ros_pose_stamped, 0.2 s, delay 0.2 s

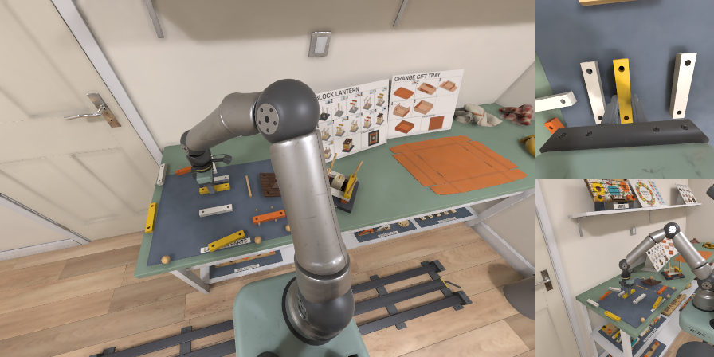R 485 253 28, 0 0 -100, -100 0 0, 21. Base. Camera 9 133 588, 64 -15 -75, -22 -98 0
pose: {position: {x: 0.4849, y: 0.2529, z: 0.0277}, orientation: {x: 0.708, y: -0.706, z: 0.000, w: 0.000}}
gripper: {position: 0.0209}
base: {forward: 0.0000, left: 0.0000, turn_left: 0.000}

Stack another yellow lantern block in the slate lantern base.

pose: {position: {x: 0.4739, y: 0.1934, z: 0.0755}, orientation: {x: 0.747, y: -0.665, z: 0.001, w: -0.001}}
gripper: {position: 0.0000}
